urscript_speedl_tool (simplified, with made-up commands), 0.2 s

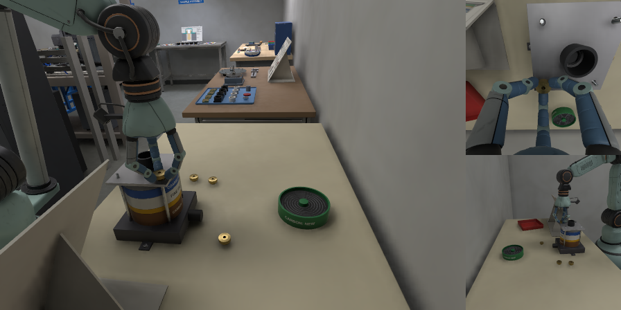R -158 264 438, -1 100 0, 62 1 79, 19, tips 0 -17 145, 14 10 145, -15 9 146. Base. Camera 431, -2 47 88, 100 5 0

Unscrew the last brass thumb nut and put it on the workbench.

speedl(in_tool([-0.005, 0.002, 0.004, 0.00, 0.03, -2.18]), a=5)
rq_move(248)
set_thumb([0.000, 0.000, 0.000])
set_index([0.000, 0.000, 0.000])
set_middle([0.000, 0.000, 0.000])
set_base([0.000, 0.000, 0.00])
